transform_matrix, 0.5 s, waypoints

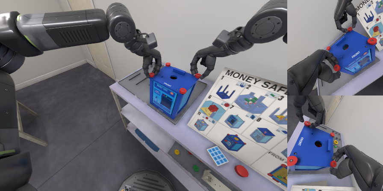R 544 -137 225, 0 -3 -100, 85 53 -2, 26, tips 15 27 124, 23 67 125, 6 67 125, -10 40 66, -21 39 59. L 524 64 221, -1 -1 -100, -79 62 0, 25, tips 15 -27 124, 24 -67 125, 6 -67 125, -10 -39 61, -21 -40 55. Base. Head 12 38. Camera 155 17 471, 67 16 -73, 20 -98 -3
right matrix: -0.529 0.848 -0.003 0.544 0.848 0.529 -0.026 -0.137 -0.021 -0.016 -1.000 0.225; gripper: 0.026; thumb: 0.015 0.027 0.124; index: 0.023 0.067 0.125; middle: 0.006 0.067 0.125; ring: -0.010 0.040 0.066; little: -0.021 0.039 0.059
left matrix: -0.617 -0.787 -0.008 0.524 -0.787 0.617 -0.008 0.064 0.012 0.001 -1.000 0.221; gripper: 0.025; thumb: 0.015 -0.027 0.124; index: 0.024 -0.067 0.125; middle: 0.006 -0.067 0.125; ring: -0.010 -0.039 0.061; little: -0.021 -0.040 0.055
base: 0.000 0.000 0.000
head: 0.202 0.663

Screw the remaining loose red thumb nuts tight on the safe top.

right matrix: -0.998 -0.061 -0.005 0.545 -0.060 0.998 -0.020 -0.139 0.006 -0.020 -1.000 0.224; thumb: 0.015 0.026 0.124
left matrix: 0.405 -0.914 -0.008 0.524 -0.914 -0.405 -0.014 0.062 0.010 0.013 -1.000 0.221; index: 0.024 -0.066 0.125; ring: -0.010 -0.039 0.064; little: -0.021 -0.038 0.058
